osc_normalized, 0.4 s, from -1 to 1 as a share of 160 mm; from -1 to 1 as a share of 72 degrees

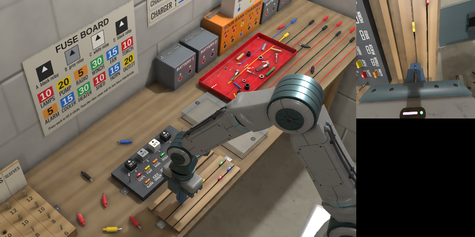R 507 70 44, 1 0 -100, -99 14 -1, 4. Base. Camera 124 705 1150, 37 -59 -72, -84 -54 1

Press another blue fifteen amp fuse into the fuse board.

[0.497, -0.146, 0.044, 0.000, 0.000, 0.000, 1.00, 0.000, 0.000, 0.000]
